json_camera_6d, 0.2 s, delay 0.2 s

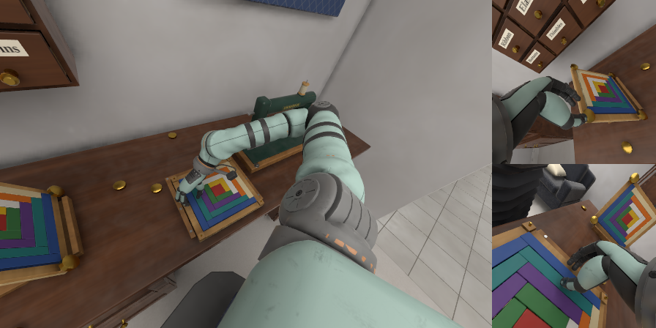R -169 110 517, -14 68 72, -79 36 -50, 25, tips 13 21 104, 21 58 106, 6 58 105. L -399 86 120, -18 64 75, 79 55 -27, 25, tips 12 -21 104, 20 -59 105, 5 -58 105. Base. Head -54 41. Camera 523, 18 -64 -75
{"right": {"position": [-0.169, 0.110, 0.517], "rotation": [0.597, 0.639, -0.485, -0.789, 0.359, -0.498], "gripper": 0.025, "thumb": [0.013, 0.021, 0.104], "index": [0.021, 0.058, 0.106], "middle": [0.006, 0.058, 0.105]}, "left": {"position": [-0.399, 0.086, 0.120], "rotation": [0.581, -0.544, 0.605, 0.793, 0.547, -0.270], "gripper": 0.025, "thumb": [0.012, -0.021, 0.104], "index": [0.020, -0.059, 0.105], "middle": [0.005, -0.058, 0.105]}, "base": [0.000, 0.000, 0.000], "head": [-0.949, 0.722]}

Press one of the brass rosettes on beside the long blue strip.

{"right": {"position": [-0.170, 0.110, 0.515], "rotation": [0.597, 0.639, -0.485, -0.789, 0.359, -0.498], "gripper": 0.025, "thumb": [0.012, 0.021, 0.104], "index": [0.020, 0.058, 0.106], "middle": [0.006, 0.059, 0.105]}, "left": {"position": [-0.399, 0.086, 0.120], "rotation": [0.581, -0.544, 0.606, 0.793, 0.547, -0.269], "gripper": 0.025, "thumb": [0.012, -0.021, 0.104], "index": [0.020, -0.059, 0.105], "middle": [0.005, -0.058, 0.105]}, "base": [0.000, 0.000, 0.000], "head": [-0.949, 0.722]}
